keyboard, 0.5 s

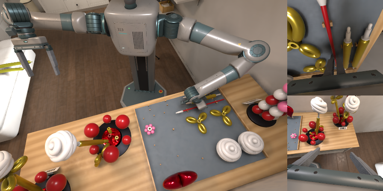R -531 486 447, 1 87 -50, -100 0 -2, 128. L 373 857 432, 56 82 15, -26 0 96, 9. Base. Camera 882, -5 85 52, 100 6 0

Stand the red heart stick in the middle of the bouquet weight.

L> a9 r36 s7 j2 x2
